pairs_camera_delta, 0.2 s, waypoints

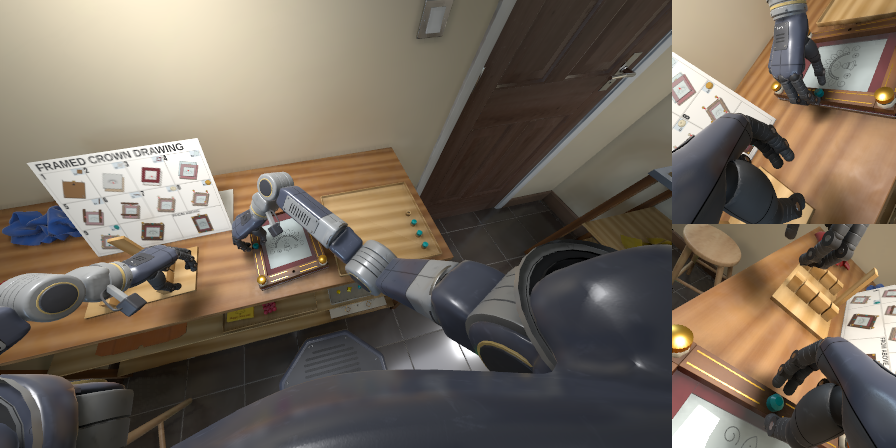R -252 62 695, -1 55 84, -95 26 -18, 27, tips 15 25 125, 24 68 126, 7 68 125, -9 41 65, -21 38 59. L -379 129 556, 1 54 84, -30 81 -51, 34, tips 15 -22 124, 24 -71 126, 6 -71 125, -10 -40 66, -21 -39 60. Base. Head -13 57. Camera 1470, 0 -54 -84

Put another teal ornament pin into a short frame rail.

R: position x=+1 y=-8 z=-11 rotation rx=+0.7 ry=+0.3 rz=-0.3 grip=+1 thumb thumb_x=+0 thumb_y=+0 thumb_z=+0 index index_x=+0 index_y=+0 index_z=+0 middle middle_x=+0 middle_y=+0 middle_z=+0 ring ring_x=+0 ring_y=+0 ring_z=+0 little little_x=+0 little_y=+1 little_z=+1 | L: rotation rx=+0.0 ry=-0.2 rz=-0.2 grip=-1 thumb thumb_x=+0 thumb_y=+0 thumb_z=+0 index index_x=+0 index_y=-1 index_z=-1 middle middle_x=+0 middle_y=+1 middle_z=+0 ring ring_x=+0 ring_y=+0 ring_z=+0 little little_x=+0 little_y=+0 little_z=+0 | base forward=+0 left=+0 turn_left=+0.0 | head pan=+0.1 tilt=-0.1
